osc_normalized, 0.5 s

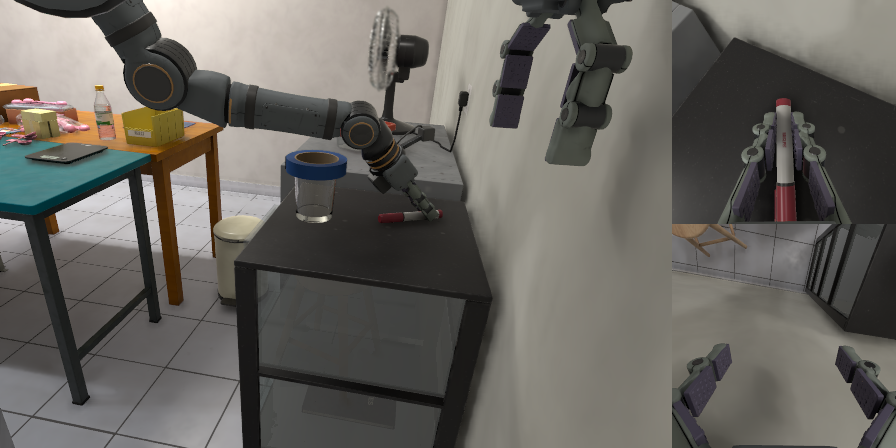R 623 -75 261, 0 0 -100, 0 100 0, 106. L 656 377 22, 64 23 -73, 34 -94 0, 15. Camera 479 -399 329, 0 91 -41, 100 2 6

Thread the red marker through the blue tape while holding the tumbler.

[-0.023, 0.033, -0.042, 0.173, -0.070, -0.083, -1.00, -0.009, -0.028, 0.179, -0.114, 0.006, 0.083, 1.00]
